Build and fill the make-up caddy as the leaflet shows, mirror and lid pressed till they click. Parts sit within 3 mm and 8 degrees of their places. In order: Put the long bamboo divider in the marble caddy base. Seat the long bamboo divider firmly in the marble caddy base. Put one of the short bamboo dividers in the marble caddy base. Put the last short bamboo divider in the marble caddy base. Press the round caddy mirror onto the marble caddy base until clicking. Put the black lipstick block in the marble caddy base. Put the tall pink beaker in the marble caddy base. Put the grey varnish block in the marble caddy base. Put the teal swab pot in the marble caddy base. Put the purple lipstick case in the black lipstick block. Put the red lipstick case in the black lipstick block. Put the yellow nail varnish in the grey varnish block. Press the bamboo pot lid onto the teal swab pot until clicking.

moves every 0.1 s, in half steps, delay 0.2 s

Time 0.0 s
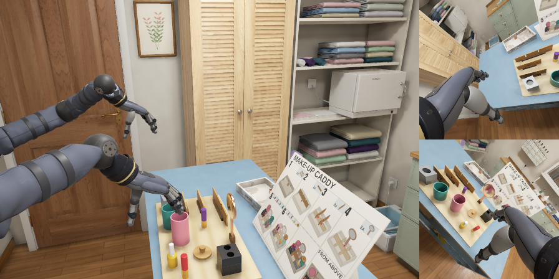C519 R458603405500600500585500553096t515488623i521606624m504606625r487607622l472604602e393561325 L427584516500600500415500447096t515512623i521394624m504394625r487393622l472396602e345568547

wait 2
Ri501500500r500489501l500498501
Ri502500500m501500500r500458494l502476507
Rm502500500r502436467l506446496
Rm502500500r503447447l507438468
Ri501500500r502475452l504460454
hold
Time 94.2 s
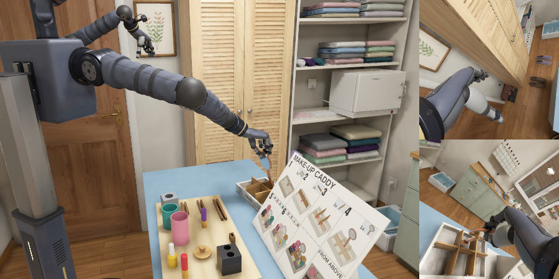C519 R548614524529595490595474519003t513537625i525553626m506557626r490543556l478542551e481538458 L414517638500600500451500413096t515512623i521394624m504394625r487393622l472396602e327500626

R493502497
hold
R496500500
R495498503
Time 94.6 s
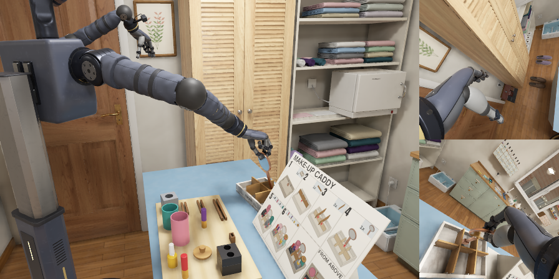C519 R547614524529595489595474519003t512537625i525553626m506557626r490543556l478542551e481538458 L414517638500600500451500413096t515512623i521394624m504394625r487393622l472396602e327500626

R496500505
hold
R503498501502500503500
R511498498503500508500
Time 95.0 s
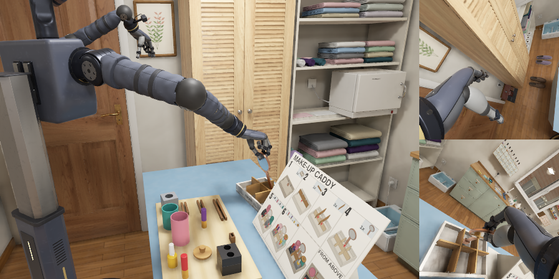C519 R547615525529595489595474519003t512537625i525553626m506557626r490543556l478542551e480539458 L414517638500600500451500413096t515512623i521394624m504394625r487393622l472396602e327500626

R519498493506500513500
R524498490508500516500
R526496489508500516500
R526496489508500516500
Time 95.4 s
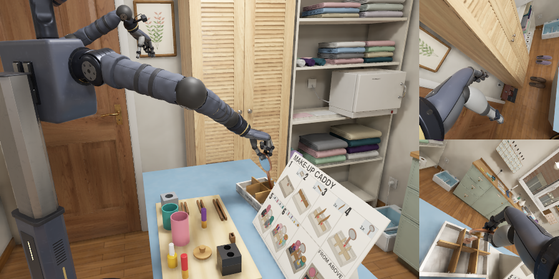C519 R549615524522597492596480518003t512537625i525553626m506557626r490543556l478542551e481538458 L414517638500600500451500413096t515512623i521394624m504394625r487393622l472396602e327500626

R524500490507500515500
R522502491506500513500
R521504492506500513500
R518506491505500511500
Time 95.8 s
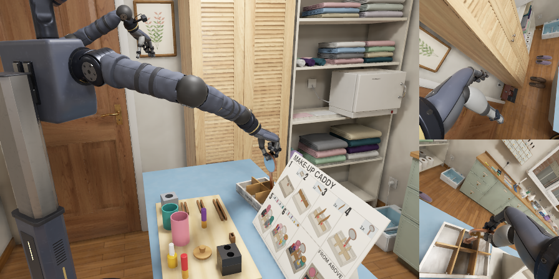C519 R554615522510599497598491517003t512537625i525553626m506557626r490543556l478542551e481536459 L414517638500600500451500413096t515512623i521394624m504394625r487393622l472396602e327500626

R511512495
R503518498501500502500
R497514499
hold
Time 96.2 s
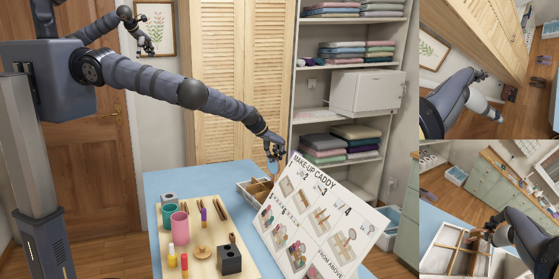C519 R557618520503600500598497517003t512537625i525553626m506557626r490543556l478542551e481540461 L414517638500600500451500413096t515512623i521394624m504394625r487393622l472396602e327500626

hold
R500502500t502527488i496487494m499487493l500500501
R502504499t504535482i495482491m499483490
R500508500t505536482m499482490
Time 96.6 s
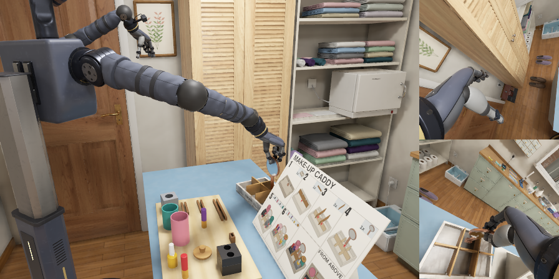C519 R557618520503600500598497517002t512537625i524552626m506557626r490543556l478542551e481540461 L414517638500600500451500413096t515512623i521394624m504394625r487393622l472396602e327500626

R500514500t506535482i496483492m500481489
R499520498i499484493m503479488
R498526497
R499532498i497482492m500482490l500500499
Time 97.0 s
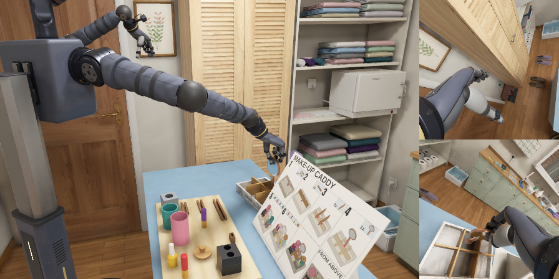C519 R558619521504600500598496517001t510538624i523553626m505557625r490543556l478542551e481541461 L413517638500600500451500413096t515512623i521394624m504394625r487393622l472396602e327500626

R499538498i493481491m498484491
R499538498t507535482i494483491
hold
R499534498
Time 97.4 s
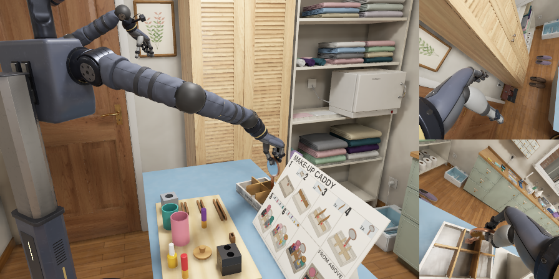C519 R557620521505600501598495517001t510539624i523553626m508556625r490543556l478542551e481542462 L412517637500600500451500413096t515512623i521394624m504394625r487393622l472396602e327500626

hold
hold
hold
R497522499
R497510499
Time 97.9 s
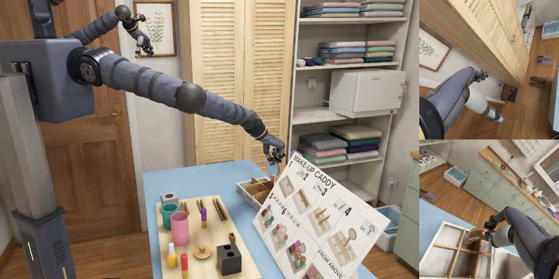C519 R558620520505600501599495517001t511538624i525552625m508556624r490543556l478542551e481542462 L412517637500600500451500413096t515512623i521394624m504394625r487393622l472396602e327500626

R500500500
R498492501
R498490501
R498492501
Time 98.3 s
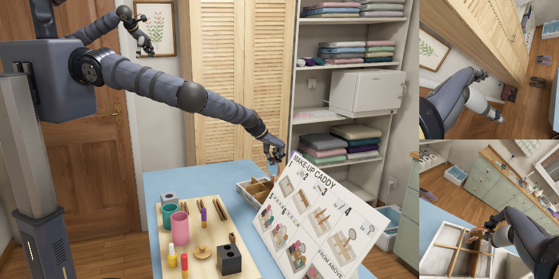C519 R558619520503600500599497517001t511538624i525552625m508556624r490543556l478542551e481541461 L414517638500600500451500413096t515512623i521394624m504394625r487393622l472396602e327500626

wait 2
R498496501t504519493i496491497m498492496
R498500501t500501500i500499500m500499500
Rt500499500i500501500m500501500
Rt500498500i501503500m501503500
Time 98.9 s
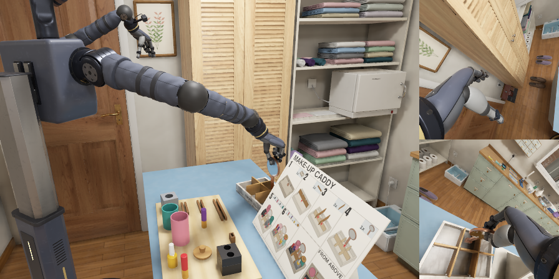C519 R558619520503600500599497517002t511538624i525553626m508556625r490543556l478542551e481541461 L414517638500600500451500413096t515512623i521394624m504394625r487393622l472396602e327500625

Rt500497499i500504499m500504499
R497502499500502500500t502493500i501510500m500508500r500499502l500499501
Rt503492500i499509500m499506501r500500504l501498505
Rt503495500m498503501r500499504l501499504
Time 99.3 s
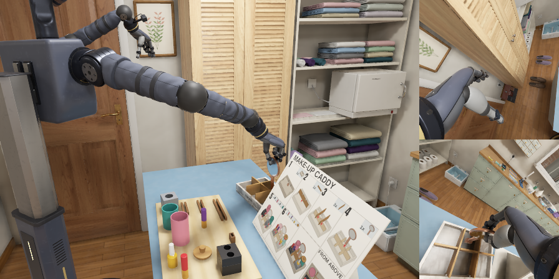C519 R558619521503600500599497517009t511534624i526556625m509560624r490543556l478542551e481541461 L414517638500600500451500413096t515512623i521394624m504394625r487393622l472396602e327500626

R500500500i498503500r500498506l501498504
Rm499500500r500498505l501499504
R500496500r500500503l500499504
R500480500t501500500r500500502
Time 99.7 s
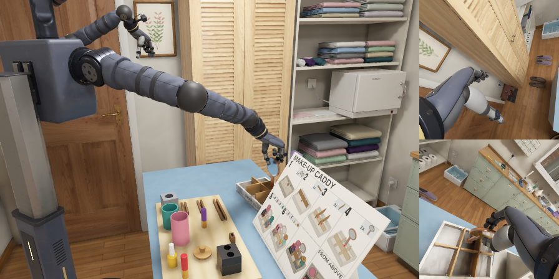C519 R557619520503600500599497516021t514528624i525564625m507565625r490542561l478540555e481541461 L414517638500600500451500413096t515512623i521394624m504394625r487393622l472396602e327500626

R498458497t501496500i500504500m500504500r500500502l500500502
R486438481t501488500i500512500m500512500
R470430460500498500500t500480500i500520500m500520500
R451448429t500477500i500523500m500523500
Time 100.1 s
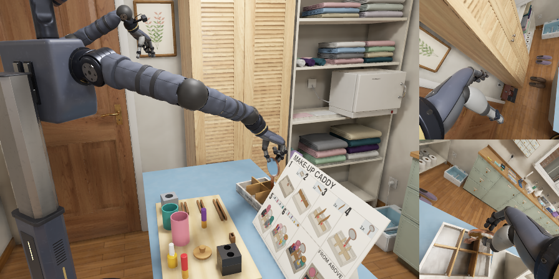C519 R557613520503600500599497516025t515527624i524567625m507567625r490541565l478539559e482533458 L414517638500600500451500413096t515512623i521394624m504394625r487393622l472396602e327500626

R435478404e483346480
R431504390e475386483
R435520385500498504500
R438530383
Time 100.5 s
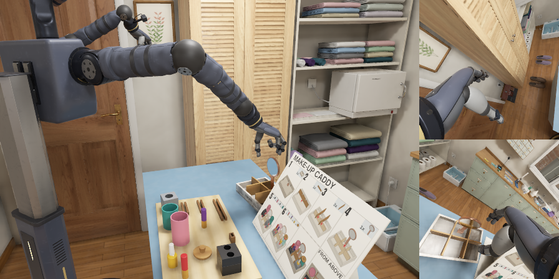C519 R548605506504600500598496517070t515505624i524590626m507589626r490541566l478539559e480509453 L414517637500600500451500413096t515512623i521394624m504394625r487393622l472396602e327500626

R441534384499498503500
R442536385501496502500
R444538384499496503500
R442540385
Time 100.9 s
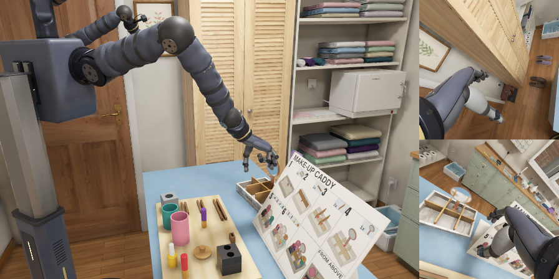C519 R534611478503600500598497519075t515502624i524592625m507592625r490541566l478539559e471499442 L414517638500600500451500413096t515512623i521394624m504394625r487393622l472396602e327500626

R444542384499498503500
R445542386499496503500
R445542386
R443544387498498501500
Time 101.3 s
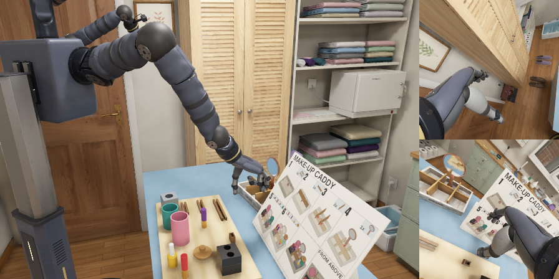C519 R523618456502600501598498521075t515502624i524592625m507592625r490541566l478539559e461504431 L414517638500600500451500413096t515512623i521394624m504394625r487393622l472396602e327500626

R445542390
R450538402501498502500
R457536416501496502500
R471536447
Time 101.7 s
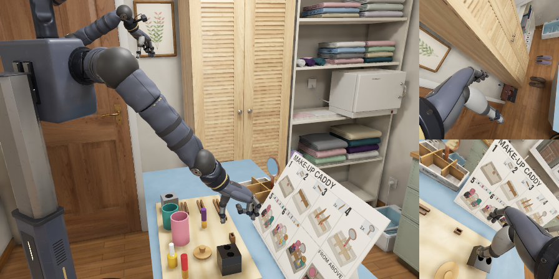C519 R511629429501600500597499523075t515502624i524592625m507592625r490541566l478539559e435522414 L414517637500600500451500413096t515512623i521394624m504394625r487393622l472396602e327500626

R487534475
R497520492
R501506497
hold
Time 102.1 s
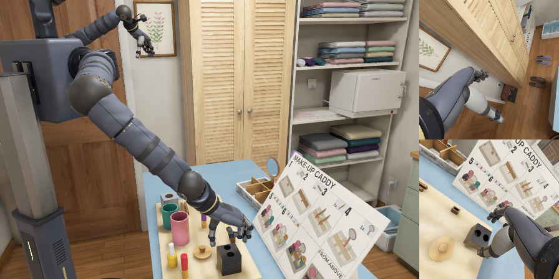C519 R505636419500600501597500524075t515502624i524592625m507592625r490541566l478539559e428531412 L414517637500600500451500413096t515512623i521394624m504394625r487393622l472396602e327500626

hold
hold
hold
hold
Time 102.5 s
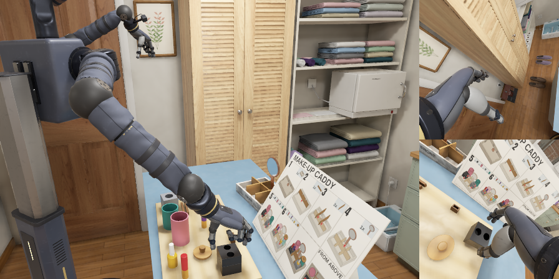C519 R505637419500600500597500524075t515502624i524592625m507592625r490541566l478539559e427532412 L414517638500600500451500413096t515512623i521394624m504394625r487393622l472396602e327500626

R501514502
R500526500t500505500i500496500m500496500
R500530500t500513500i500488500m500488500
R500526500
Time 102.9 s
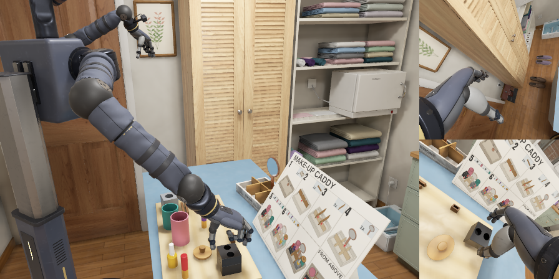C519 R505639419500600500597500524075t515502624i524592625m507592625r490541566l478539559e428534413 L414517638500600500451500413096t515512623i521394624m504394625r487393622l472396602e327500626

R498516501t500506500i499498500m500497499
Rt501522497i499491499m499491498r500500498l501501498
Rt503540489i498481497m499482495r500500497
Rt505550481i498473494m499474492l501500497
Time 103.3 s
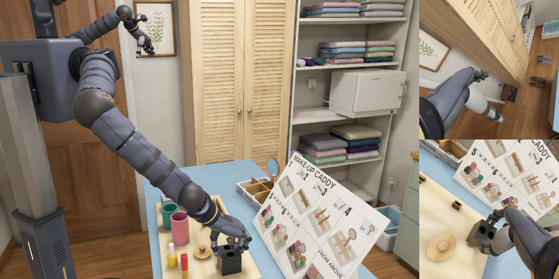C519 R505643419500600500597500524055t515512624i524582625m507582625r490541566l478539559e428538414 L414517637500600500451500413096t515512623i521394624m504394625r487393622l472396602e327500626

Rt504544485i498476496m499477494r500500497l501500497
Rt503539488i498477496m499478495r500500497
Rt502532491i499481497m500482496l500500498
Rt501524495i500486499m500487498r500500497l500500498
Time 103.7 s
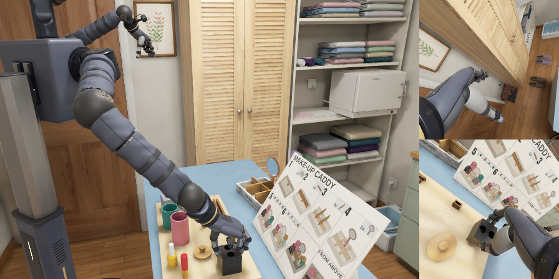C519 R505643419500600500597500524050t515516624i523582625m506582625r490541563l479539556e428538414 L414517638500600500451500413096t515512623i521394624m504394625r487393622l472396602e327500626

R500498500t501515497i500491499m500491498l500500498
R500484500t500510499i500494500m500494500r500501497l500501498
R500470500t500507499i499495499m500495499r500501497l500501498
R500464500t500506500i499496500m500496500
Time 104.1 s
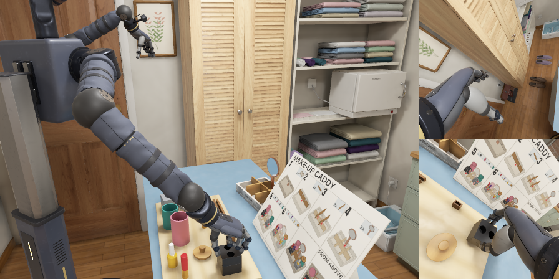C519 R505643419500600500597500524052t515515624i524581625m506581625r490541559l479539554e428538414 L414517638500600500451500413096t515512623i521394624m504394625r487393622l472396602e327500626

R500468500t501508499m500495499r499501499l500501500
R500480500t501513499i500494500m500494499l500501500
Rt501521497i500491499m500491498
Rt502525495i499488498m500488497r500501500
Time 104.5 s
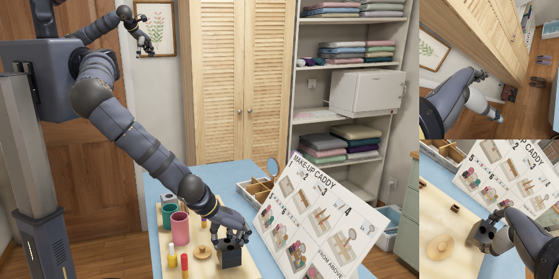C519 R505636419500600500597500524053t515513624i523581626m506581625r490542557l478541552e428530412 L414517638500600500451500413096t515512623i521394624m504394625r487393622l472396602e327500626

Rt501524496r500501499l500500499
Rt502522496i499489499m499489498
R498498501t501520497i499490499m499490498
R499496503t501517497i499492499m499492498l500501500
R503482508t501516498m500492499
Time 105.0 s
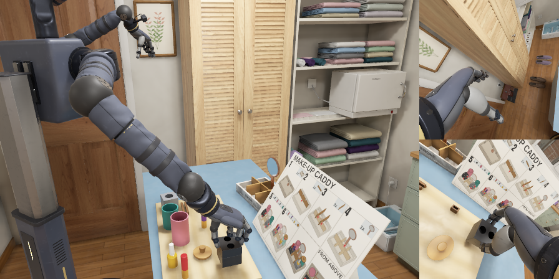C519 R505636419500600500597500524052t515514624i524581625m506581625r490543556l478541551e428530412 L414517637500600500451500413096t515512623i521394624m504394625r487393622l472396602e327500626

R506468520t501515498i500493500
R513464551500498500500
R522466583500496500500
R526466606498494501500
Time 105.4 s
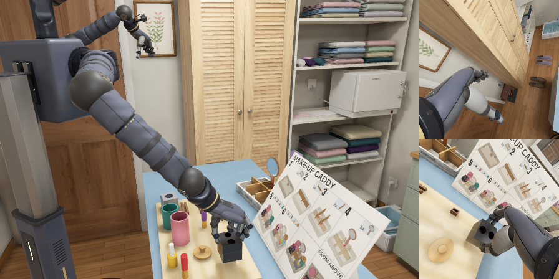C519 R506631422500600500597500524052t515514624i523581625m506581625r490543556l478542551e431523413 L414517637500600500451500413096t515512623i521394624m504394625r487393622l472396602e327500626

R527468615498494501500e598430547
R529470618500496500500
R529470618500496500500
R529476618500494500500m500492498
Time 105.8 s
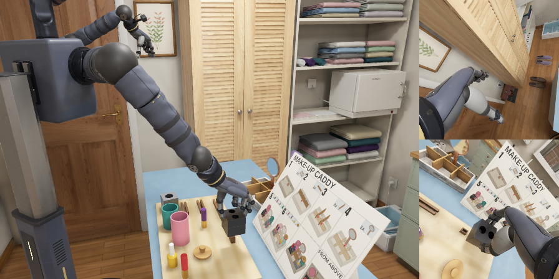C519 R512624445500600499596500528052t515514624i524581626m507581626r490543556l478542551e451508422 L414517638500600500451500413096t515512623i521394624m504394625r487393622l472396602e327500626

R531482620500494500500
R531488620499496498500
R531494620499496498500
R533498621500496500500
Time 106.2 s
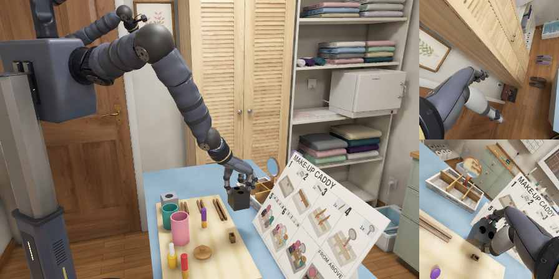C519 R518619471500600499595500531052t515514624i524581626m507581625r490543556l478542551e468503437 L414517638500600500451500413096t515512623i521394624m504394625r487393622l472396602e327500626

R536502621500496500500
R534506622
R535508620502496499500
R534508618
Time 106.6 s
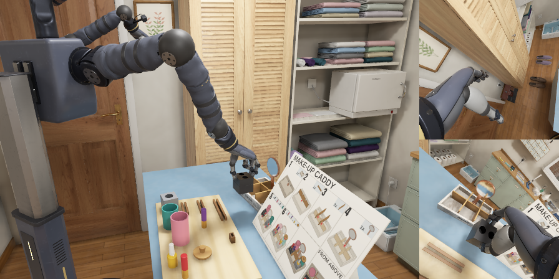C519 R524620494500600499594500534052t515514624i524581626m507581625r490543556l478542551e475507446 L414517638500600500451500413096t515512623i521394624m504394625r487393622l472396602e327500626

R532510612501498497500
R528512593499498498500
R520516570499498498500
R511522540
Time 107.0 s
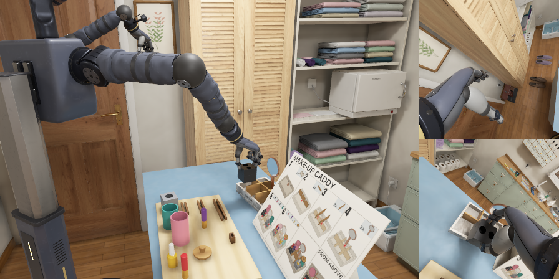C519 R532623523500600499593500536052t515514624i524581626m507581625r490543556l478542551e482527457 L414517638500600500451500413096t515512623i521394624m504394625r487393622l472396602e327500626

R503526517
R501518502
R499506498
hold
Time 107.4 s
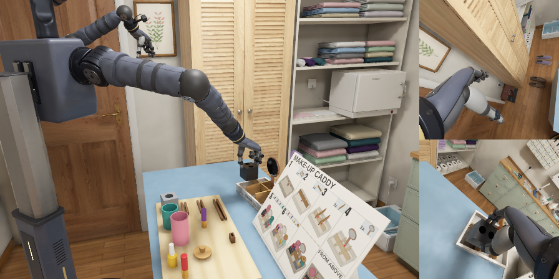C519 R534627530501600498593500536052t515514624i524581626m507581625r490543556l478542551e483533461 L414517638500600500451500413096t515512623i521394624m504394625r487393622l472396602e327500626

hold
hold
hold
hold
R500508500503498501500
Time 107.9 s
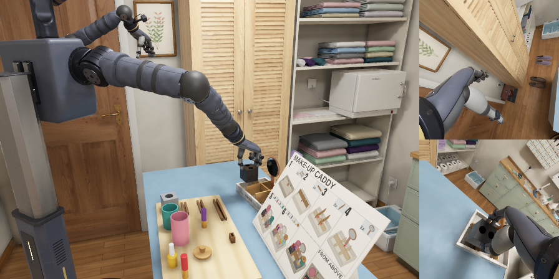C519 R534628530501600499593499536052t515514624i524581626m507581625r490543556l478542551e483534461 L414517638500600500451500413096t515512623i521394624m504394625r487393622l472396602e327500626

R499516498
R499526498t502516498i499492499
R500534500
R500538500502500499500
